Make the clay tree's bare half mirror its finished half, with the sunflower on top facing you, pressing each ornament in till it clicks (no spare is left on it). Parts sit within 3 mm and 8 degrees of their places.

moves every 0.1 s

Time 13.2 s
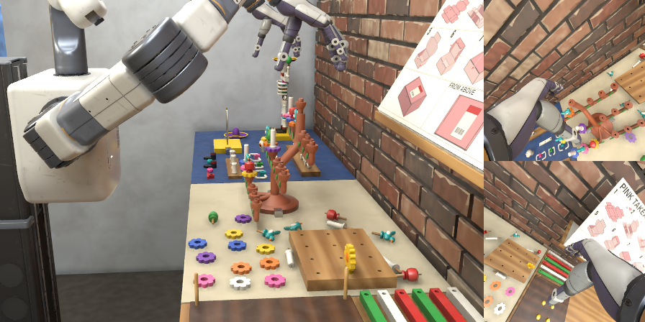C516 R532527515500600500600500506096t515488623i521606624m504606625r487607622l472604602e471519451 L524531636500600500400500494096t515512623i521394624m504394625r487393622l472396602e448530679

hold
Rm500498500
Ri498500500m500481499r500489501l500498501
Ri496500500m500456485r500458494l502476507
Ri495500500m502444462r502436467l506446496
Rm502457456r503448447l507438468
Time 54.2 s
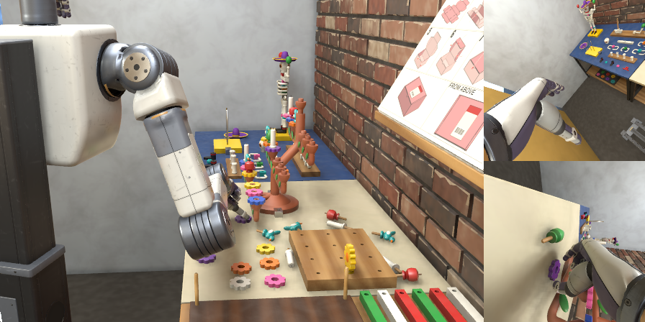C516 R498644616564570531455500589033t515514624i515579626m506543574r490540566l479539560e482607498 L359503673500600500473500404096t515512623i521394624m504394625r487393622l472396602e294502616

R505513502
R504509501
hold
hold
hold
R500501500t500505500i499495500
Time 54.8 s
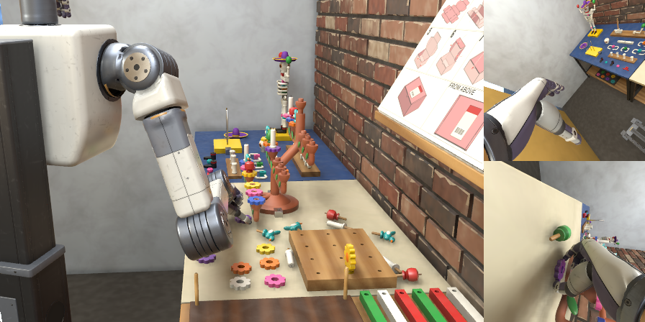C516 R500647616564570532456499590033t515514624i515579626m506543574r490540566l479539560e481607498 L359503673500600500473500404096t515512623i521394624m504394625r487393622l472396602e294502616

hold
Ri500495500
R500501500t501504500i500494500
Rt501504500i500494500
Rt501504500i500493500
Ri501495499
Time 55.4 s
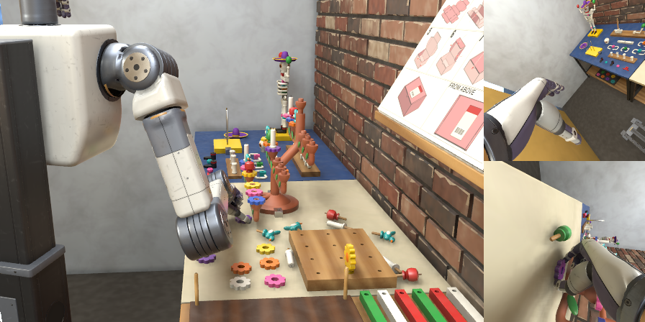C516 R499647616564570532456499590025t514518625i514573626m506543574r490540566l479539560e481607498 L359503673500600500473500404096t515512623i521394624m504394625r487393622l472396602e294502616

Rt502511498i502489497m500500498r500500498l500500498
R500499500t502517496i502483495m500500497r500500497
R498496500t502519496i502483496m500500497l501500497
R494488499t502516497i502485497m500500497r500500497
R488479498t501510499i502491499m500500497r500500497l501501497
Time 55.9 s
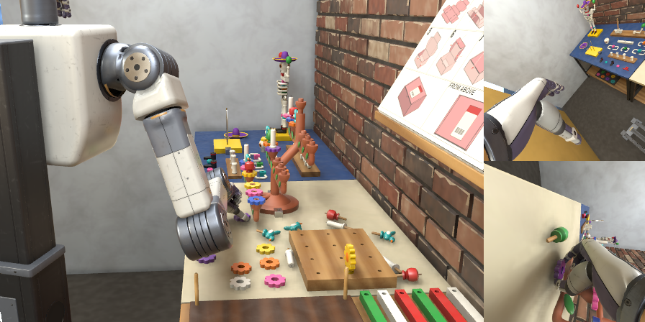C516 R498644616564570532456500590023t515519624i515572625m506543570r490540562l479539557e480607498 L359503674500600500473500404096t515512623i521394624m504394625r487393622l472396602e294502616

R482468499t501508499i501492499m500500497
R478459501m500500497r500500497l500500498
R482452505500500499500m500500497r500500497l500500498
R490447508m500500497l500500498e503504521
R505447511500500498500
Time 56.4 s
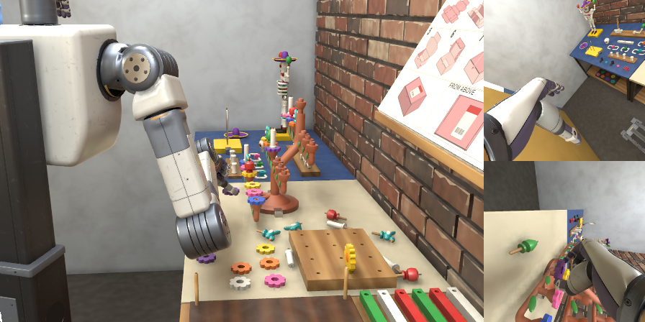C516 R491623618565569532456500590024t515519624i515572626m506544566r490540558l479540553e480608502 L359503673500600500473500404096t515512623i521394624m504394625r487393622l472396602e294502616

R519448512500500497500m500501498r500501499l500501499
R534454513500500496500
R542460513500500496500
R549468513t500508499r499501499l500501499
R552475514500501500500
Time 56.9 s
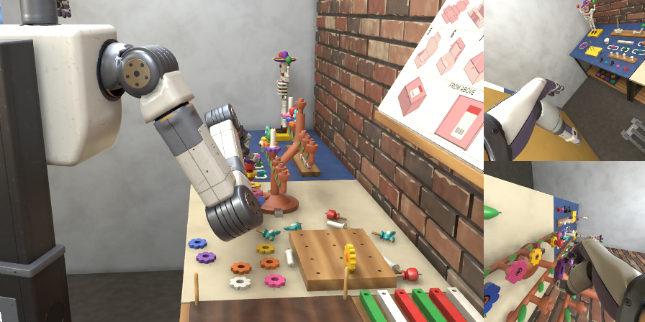C516 R509603624568566532456502590024t515519624i515572626m506544564r490541557l478541552e495604514 L359503674500600500473500404096t515512623i521394624m504394625r487393622l472396602e294502616

R551483517499501503500e528483517
R544490518499501505500e521487517
R530497515500500505500
R517501510500500503500m500500499r500501499
R506502506
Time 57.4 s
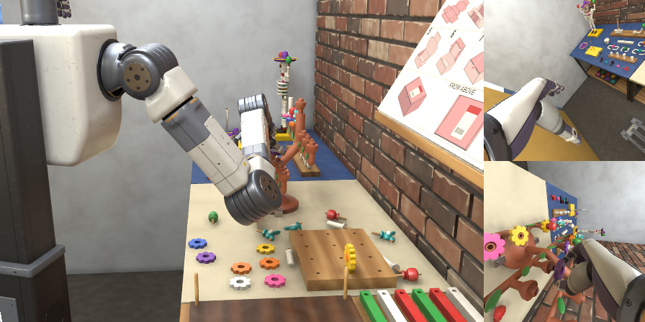C516 R525600631564570531456500590024t515519624i515572626m506545564r490542557l478542551e505598521 L359504674500600500473500404096t515512623i521394624m504394625r487393622l472396602e294502616

R502501503500500501500
Rr500501500
hold
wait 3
R500501500
R500503500500500499500
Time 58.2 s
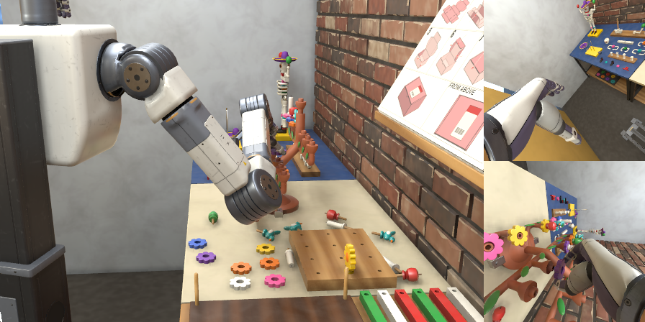C516 R525600631564571531456500590024t515519624i515572626m506544563r490543557l478542551e505597521 L359503673500600500473500404096t515512623i521394624m504394625r487393622l472396602e294502616

R500506500500501498500
R500508500
R500510500501501499500
R500511500
R499510500
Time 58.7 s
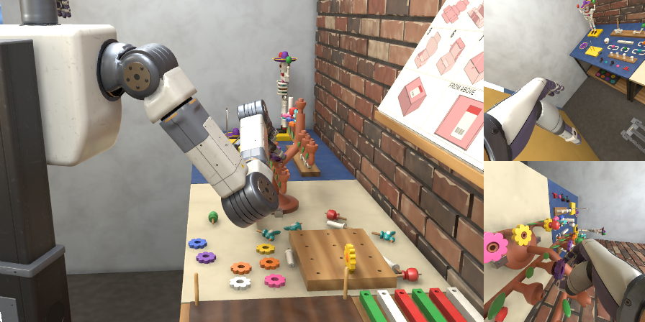C516 R525604631565569531458500591024t515519624i515572626m506544563r490543557l478542551e503599520 L359503674500600500473500404096t515512623i521394624m504394625r487393622l472396602e294502616

R500507500
R500504500
hold
R500501500
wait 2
Rt500504499i501496499
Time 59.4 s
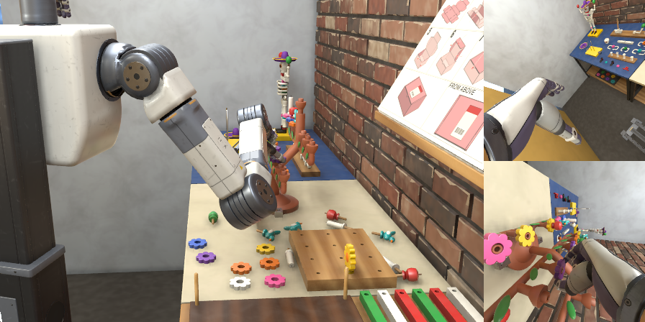C516 R525606631565569531458500591024t514519624i515572626m506544563r490543557l478542551e503599519 L359503673500600500473500404096t515512623i521394624m504394625r487393622l472396602e294502616

R500500500t501500500i501500500
R499496500t500498500i500502500
R497492498t500496500i500504500
R492487494t500494500i500508500m500499503r500499502l500499501
R488485488500500501500t501496500i500506500m500500506r500498504l500498504
